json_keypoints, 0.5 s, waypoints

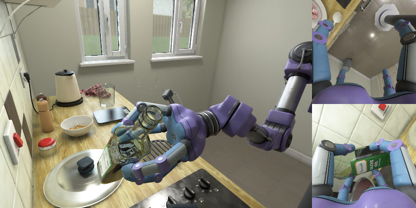R 887 -248 264, 96 -21 -16, -11 26 -96, 74, tips 0 -46 178, 42 -9 177, -6 48 178, -46 13 177. L 329 363 448, 0 0 -100, 0 -100 0, 195, tips 0 110 179, 110 0 179, 0 -110 179, -110 0 179. Camera 996 22 494, -51 -76 -39, -84 54 4
{"right": {"points": [771.1, -222.9, 283.3, 891.7, -260.4, 308.8, 881.6, -236.4, 218.4], "thumb": [0.0, -46.1, 177.6], "index": [42.3, -8.7, 176.6], "middle": [-6.3, 47.5, 177.9], "ring": [-45.9, 12.6, 177.3]}, "left": {"points": [328.9, 363.6, 568.5, 328.9, 255.8, 448.6, 328.9, 471.2, 448.4], "thumb": [0.0, 109.8, 178.8], "index": [109.9, 0.0, 178.8], "middle": [0.0, -109.9, 178.8], "ring": [-109.9, 0.0, 178.8]}}

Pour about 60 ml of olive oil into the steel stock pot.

{"right": {"points": [739.5, -265.8, 296.1, 859.5, -305.4, 295.5, 848.6, -258.2, 232.9], "thumb": [0.0, -30.2, 172.6], "index": [19.8, 0.2, 168.1], "middle": [-0.4, 20.0, 168.3], "ring": [-19.4, 0.0, 167.8]}, "left": {"points": [328.5, 363.4, 568.6, 328.5, 255.7, 448.6, 328.5, 471.1, 448.6]}}
